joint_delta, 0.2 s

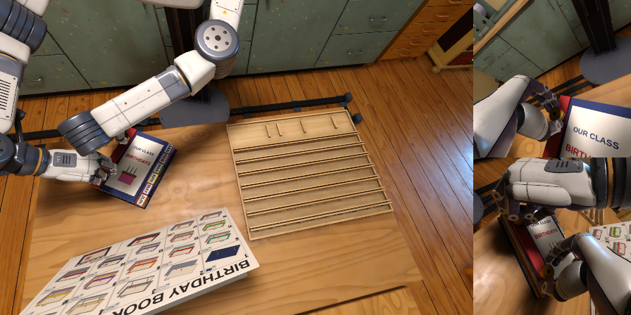R joints 72 10 -59 34 94 -89 -90, 654 -80 71, 0 0 -100, -33 94 0, 31, tips 15 24 125, 24 70 126, 6 71 126, -10 40 67, -21 39 60. L joints 75 0 -82 46 110 -95 -105, 536 -52 71, 0 -1 -100, 88 48 0, 18, tips 14 -30 124, 23 -63 125, 7 -62 125, -10 -43 56, -22 -42 51. Torso joints 656. Base. Camera 815 269 656, -40 3 -92, -11 99 8

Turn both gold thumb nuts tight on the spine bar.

R495508501517499506516481t500508500i500492500m500492499l500501500 L485554513584497581635502t500502500i500498500m500498500r500500500l501500500 B500500500
